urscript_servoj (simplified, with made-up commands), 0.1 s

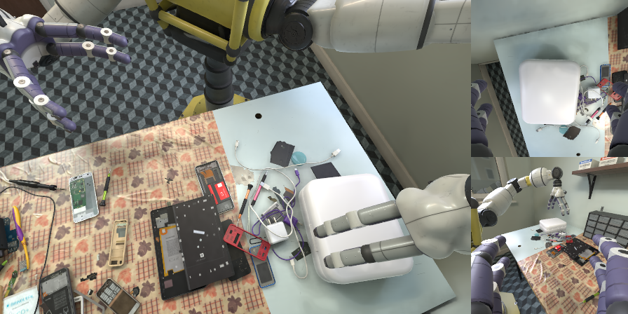R joints 63 24 -31 111 -69 70 -118, 571 43 269, -18 96 -23, 98 20 4, 202, tips 29 -117 235, 29 116 235, -29 116 235, -29 -116 235. L joints 13 115 4 98 -67 97 -42, 510 794 192, 6 5 -100, 64 -77 -1, 202, tips 29 147 211, 29 -148 215, -29 -148 215, -29 148 215. Torso joints 346. Camera 743 528 720, -37 -19 -91, -53 85 3
right: servoj([1.0966, 0.4264, -0.5495, 1.9316, -1.2034, 1.2264, -2.0549])
right: rq_move(0)
right: set_thumb([0.029, -0.117, 0.235])
right: set_index([0.029, 0.116, 0.235])
right: set_middle([-0.029, 0.116, 0.235])
right: set_ring([-0.029, -0.116, 0.235])
left: servoj([0.2345, 1.9987, 0.0656, 1.7176, -1.1725, 1.7006, -0.7252])
left: rq_move(0)
left: set_thumb([0.029, 0.147, 0.211])
left: set_index([0.029, -0.148, 0.215])
left: set_middle([-0.029, -0.148, 0.215])
left: set_ring([-0.029, 0.148, 0.215])
set_torso([0.346])

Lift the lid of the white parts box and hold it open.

left: servoj([0.2491, 1.9946, 0.0589, 1.7271, -1.1823, 1.6968, -0.7218])
left: set_thumb([0.029, 0.148, 0.212])
